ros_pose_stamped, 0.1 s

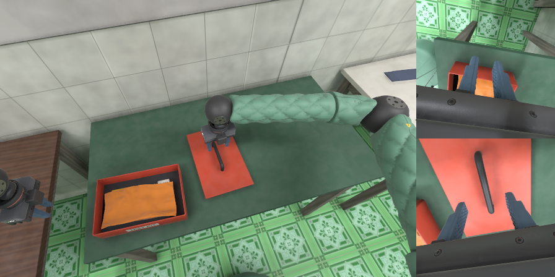R 702 11 113, 0 0 -100, 4 -100 0, 59. L 592 584 172, 0 0 -100, 100 -5 0, 22. Base. Camera 305 137 801, 53 -12 -84, -26 -97 -3
right_pose: {position: {x: 0.7016, y: 0.0105, z: 0.1130}, orientation: {x: -1.000, y: -0.018, z: 0.000, w: 0.000}}
right_gripper: {position: 0.0593}
left_pose: {position: {x: 0.5922, y: 0.5838, z: 0.1717}, orientation: {x: -0.725, y: -0.688, z: 0.001, w: 0.002}}
left_gripper: {position: 0.0224}
base: {forward: 0.0000, left: 0.0000, turn_left: 0.000}

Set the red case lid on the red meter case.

right_pose: {position: {x: 0.7017, y: 0.0099, z: 0.0756}, orientation: {x: -1.000, y: -0.018, z: 0.000, w: 0.000}}
right_gripper: {position: 0.0560}
left_pose: {position: {x: 0.5920, y: 0.5837, z: 0.1719}, orientation: {x: -0.725, y: -0.688, z: 0.000, w: 0.003}}
